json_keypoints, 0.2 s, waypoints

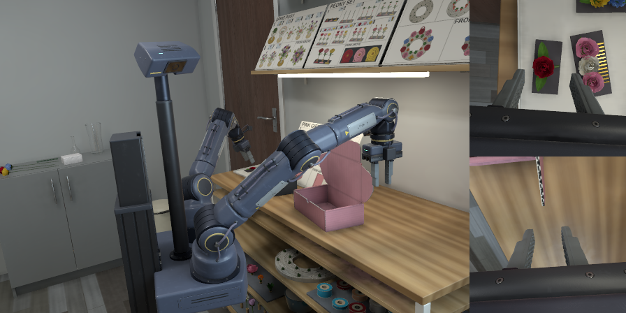R 594 -225 181, 0 0 -100, 100 6 0, 35. L 410 700 66, 40 9 -91, 22 -98 0, 58. Base. Camera -84 -1265 579, 20 95 -24, 97 -23 -8
{"right": {"points": [594.5, -225.2, 301.5, 567.0, -226.8, 181.5, 621.5, -223.6, 181.4]}, "left": {"points": [362.8, 689.3, 175.7, 419.1, 661.2, 66.2, 401.8, 737.8, 65.9]}, "base": [0.0, 0.0, 0.000]}

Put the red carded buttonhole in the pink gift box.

{"right": {"points": [595.1, -224.7, 301.2, 567.5, -226.3, 181.3, 622.0, -223.1, 181.1]}, "left": {"points": [375.7, 694.2, 145.1, 432.0, 666.3, 35.6, 414.8, 742.9, 35.4]}}
